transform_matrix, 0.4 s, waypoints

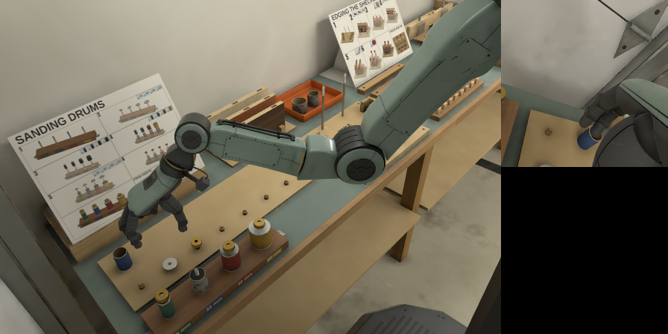R 516 508 135, 1 2 -100, 42 91 3, 85, tips 19 2 149, 30 107 150, 8 105 150, -13 48 79. Base. Camera -126 736 815, 60 -49 -63, -68 -72 -9
matrix: -0.907 0.420 0.012 0.516 0.421 0.907 0.025 0.508 0.000 0.028 -1.000 0.135; gripper: 0.085; thumb: 0.019 0.002 0.149; index: 0.030 0.107 0.150; middle: 0.008 0.105 0.150; ring: -0.013 0.048 0.079
base: 0.000 0.000 0.000

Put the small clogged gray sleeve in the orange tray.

gripper: 0.068; thumb: 0.020 0.012 0.149; index: 0.030 0.100 0.150; middle: 0.008 0.099 0.150; ring: -0.013 0.048 0.080
